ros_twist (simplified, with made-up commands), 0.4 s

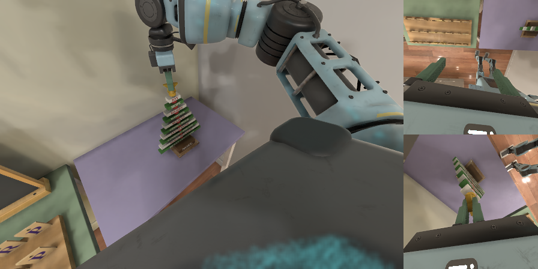R 577 -191 349, 0 0 -100, -95 31 0, 9. L 371 344 610, 0 0 -100, 0 -100 0, 110. Base. Head -33 50. Camera 143 -42 613, 53 -35 -77, -55 -84 0

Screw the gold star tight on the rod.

right_twist: {linear: {x: -0.001, y: 0.000, z: 0.000}, angular: {x: 0.00, y: -0.01, z: -1.97}}
right_gripper: {position: 0.000}
left_twist: {linear: {x: 0.000, y: 0.000, z: 0.000}, angular: {x: 0.00, y: 0.00, z: 0.00}}
left_gripper: {position: 0.110}
cmd_vel: {linear: {x: 0.000, y: 0.000}, angular: {z: 0.000}}
head: {pan: 0.00, tilt: 0.00}
